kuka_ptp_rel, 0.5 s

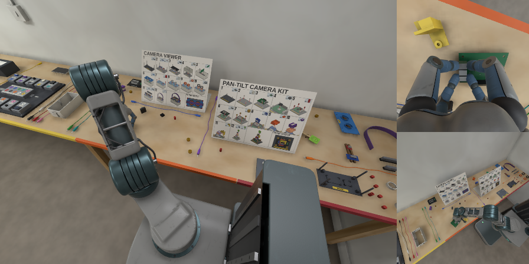R joints 31 15 36 96 0 49 -17, 490 -387 32, -1 1 -100, 87 -48 -1, 27, tips 0 -23 156, 23 0 157, 0 23 157, -22 0 157. Torso joints 553. Base. Head -74 50. Camera -39 89 720, 17 -61 -77, -96 -27 0

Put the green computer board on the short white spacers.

PTP_REL {A1 1.41, A2 2.18, A3 -14.44, A4 5.75, A5 0.13, A6 8.58, A7 -2.74}
GRIP(12.1)
